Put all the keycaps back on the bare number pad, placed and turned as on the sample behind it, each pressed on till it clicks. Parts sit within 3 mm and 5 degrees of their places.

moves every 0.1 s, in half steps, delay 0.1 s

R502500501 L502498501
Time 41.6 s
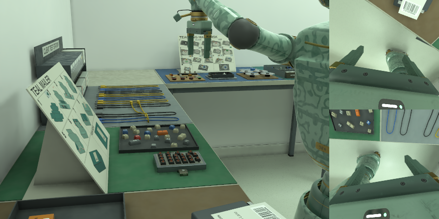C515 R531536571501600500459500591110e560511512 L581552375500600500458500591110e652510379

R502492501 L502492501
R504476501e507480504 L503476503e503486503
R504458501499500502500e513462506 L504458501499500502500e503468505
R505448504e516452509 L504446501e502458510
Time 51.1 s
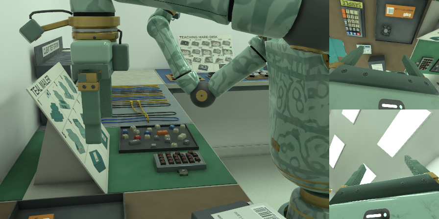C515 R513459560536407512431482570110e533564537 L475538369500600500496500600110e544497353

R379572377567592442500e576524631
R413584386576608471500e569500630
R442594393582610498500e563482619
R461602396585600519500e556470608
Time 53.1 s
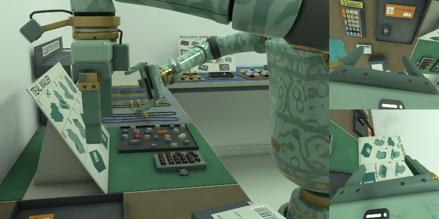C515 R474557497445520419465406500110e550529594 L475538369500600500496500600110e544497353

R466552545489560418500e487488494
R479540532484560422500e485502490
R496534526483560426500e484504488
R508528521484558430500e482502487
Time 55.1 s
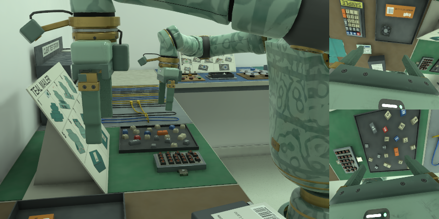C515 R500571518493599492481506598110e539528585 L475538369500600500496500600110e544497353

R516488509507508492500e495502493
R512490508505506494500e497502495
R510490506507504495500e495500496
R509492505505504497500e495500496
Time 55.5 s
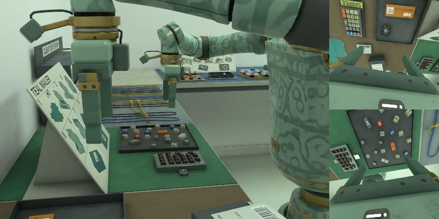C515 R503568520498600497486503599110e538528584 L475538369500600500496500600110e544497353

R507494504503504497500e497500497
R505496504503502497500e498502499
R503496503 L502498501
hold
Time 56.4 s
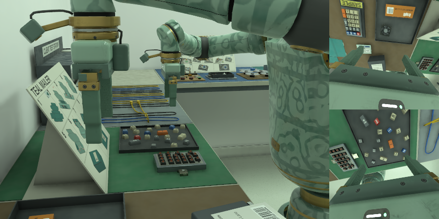C515 R503567521500600500488500599105e536528582 L475538369500600500496500600110e544497353

R421508460502490501460
R412528455502484501460e457536422
R412550455502480501500
R428568463499478502500
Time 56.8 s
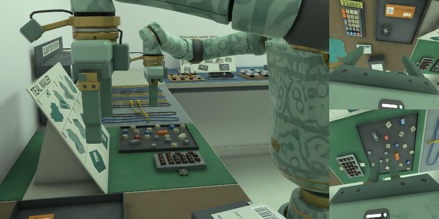C515 R488570513500600500481500598025e528532570 L475538369500600500496500600110e544497353

R447572472500476503500
R469568484500476503500
R482560490500478503500
R491544495500484503500
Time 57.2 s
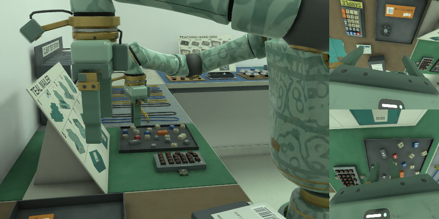C515 R477583507501600500467500595025e525543557 L475538369500600500496500600110e544497353

R496528499500490503500e509526489
R500514500
R500508500
R500504500
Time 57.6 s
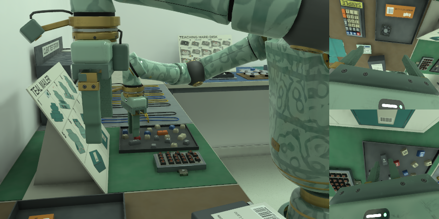C515 R475591506500600500458500591025e527548554 L475538369500600500496500600110e544497353

hold
R502500501
hold
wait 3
R502508501500498500500
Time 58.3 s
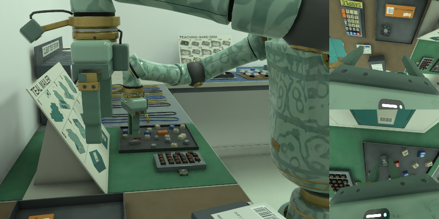C515 R475592506500600500458500591025e527549554 L475538369500600500496500600110e544497353

R504518501
R504524501500498500500
R502524501
R500520500
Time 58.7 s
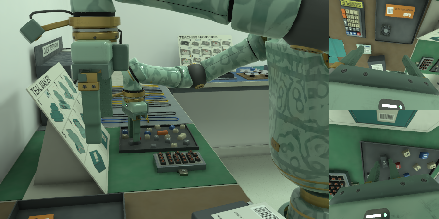C515 R475596506500600500457500590025e528551554 L475538369500600500496500600110e544497353

R500512500
R501506498
hold
hold
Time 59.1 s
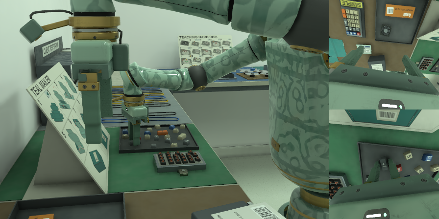C515 R475599506500600500457500590025e529552554 L475538369500600500496500600110e544497353

hold
hold
hold
R502496501
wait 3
R500500500500500500488
hold
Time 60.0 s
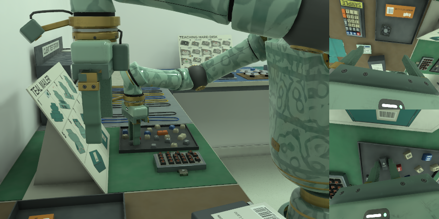C515 R475599506500600500457500590025e529552554 L475538369500600500496500600110e544497353

hold
hold
R504488498
R507470495500500500495
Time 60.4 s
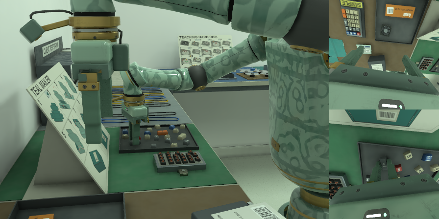C515 R475599506500600500457500590017e529552554 L475538369500600500496500600110e544497353

R519448485500502500500
R540430466500506500500
R563426446498512499500
R583436430498518499500
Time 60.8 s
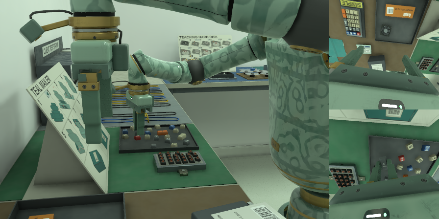C515 R481587501499600500459499591017e527547555 L475538369500600500496500600110e544497353

R593456422500522497500e478464483
R593476422500524497500e480474472
R582490428498522499500e482482466
R570502439498522499500e488490465
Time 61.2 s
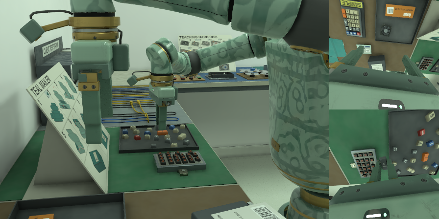C515 R497579487499600500472499596017e522539553 L475538369500600500496500600110e544497353

R554510454498518499500e494500471
R536512471498512499500e497506479
R520512483498506499500
R511510491
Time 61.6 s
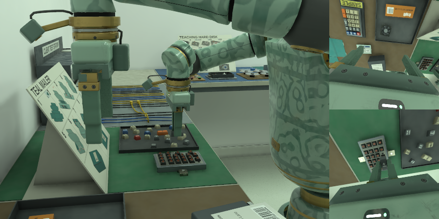C515 R509581477500600500485500599017e520539547 L475538369500600500496500600110e544497353

R505506497
hold
R500502500
R500500500
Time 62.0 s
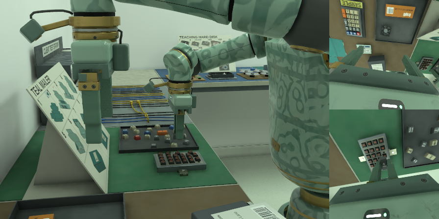C515 R509582476500600500486500599017e520540546 L475538369500600500496500600110e544497353

hold
hold
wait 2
R500512503
R499524504
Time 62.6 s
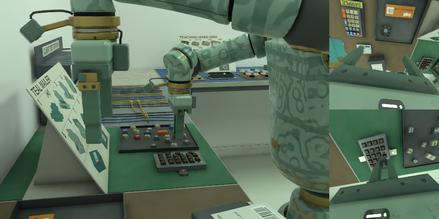C515 R509582476500600500486500599017e520540546 L475538369500600500496500600110e544497353

R500524503
R502520501
R502514501
R502508501
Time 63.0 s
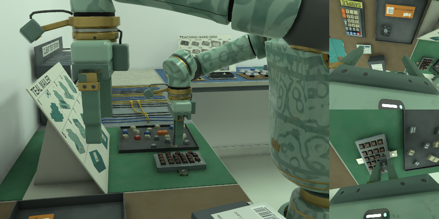C515 R509587476500600500486500599017e522543546 L475538369500600500496500600110e544497353

R500504500500502500500
hold
hold
hold
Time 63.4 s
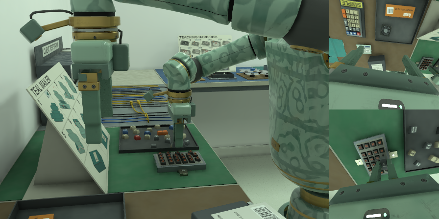C515 R509588476500600500486500599017e522544546 L475538369500600500496500600110e544497353

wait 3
R500508500
R500518500500498500500
R502520501
R502516501e510520498
R500510500
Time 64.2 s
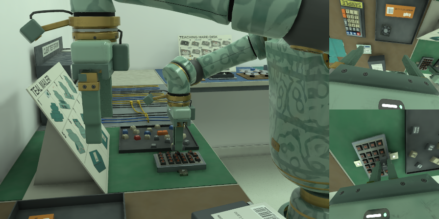C515 R509591476500600500485500599017e523547546 L475538369500600500496500600110e544497353

hold
R500500500
hold
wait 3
R502500501500500500510
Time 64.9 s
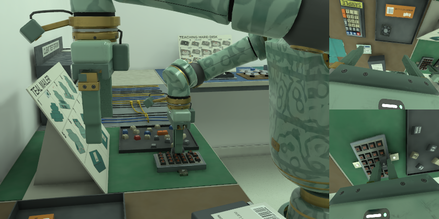C515 R509593476500600500485500599017e524549546 L475538369500600500496500600110e544497353

R502500501500500500503
R501494498
R500486500
R500484500
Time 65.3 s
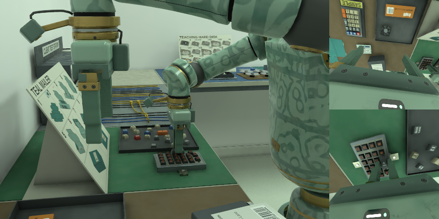C515 R509592476500600500485500599020e524548546 L475538369500600500496500600110e544497353

hold
hold
hold
R502498501500500500479
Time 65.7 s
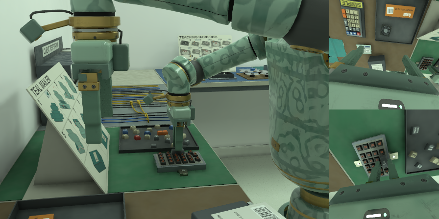C515 R509591476500600500485500599020e523547546 L475538369500600500496500600110e544497353

hold
hold
hold
R500506500
R500516500
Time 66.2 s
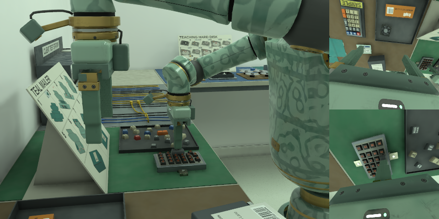C515 R509591477500600500485500599000e523547546 L475538369500600500496500600110e544497353

R501522498
R503520500
R501522498
hold
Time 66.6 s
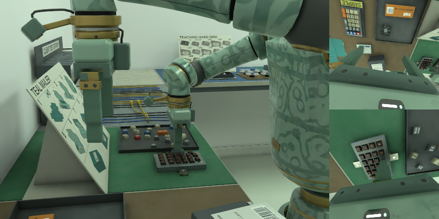C515 R509592477500600500486500599000e524548546 L475538369500600500496500600110e544497353

R503516500
R503506500
R503492500
R503478500
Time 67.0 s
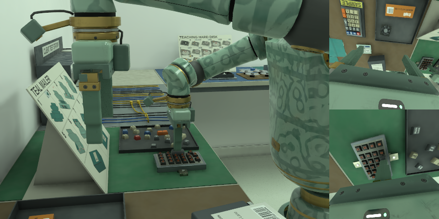C515 R509592477500600500485500599000e524547546 L475538369500600500496500600110e544497353

R503474500
hold
R500496500
hold
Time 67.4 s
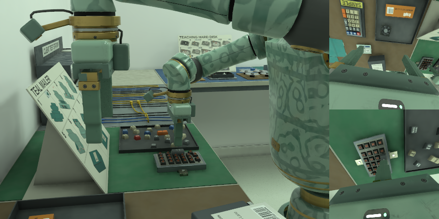C515 R509589476500600500485500599000e522544546 L475538369500600500496500600110e544497353

hold
R495490512500500500525e502500510
R488480529500504500500e503492524
R475478555500512500500e506484548
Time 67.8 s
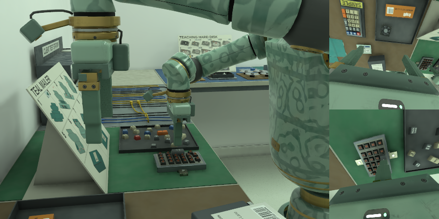C515 R509588477500600500485500599000e523544547 L475538369500600500496500600110e544497353

R462482579500524500500e513480564
R454490598500540500500e522484578
R449494609500554500500e529484579
R448502614500562500500e535488576
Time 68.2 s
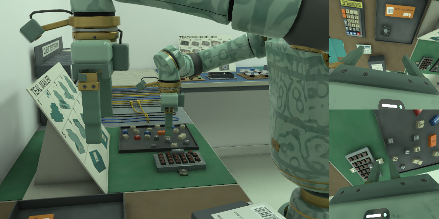C515 R501584493500600500503500600025e525541560 L475538369500600500496500600110e544497353

R450508608500562500500e534490564
R454514598500564500500e532494552
R459516586502564501500e527496539
R468520570502560501500
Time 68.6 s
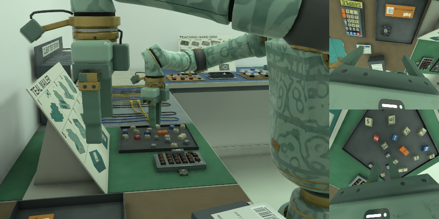C515 R491586515500600500547500588025e532539573 L475538369500600500496500600110e544497353

R476522551500552500500
R484520534500538500500
R491516519502522501500
R498512509502510501500
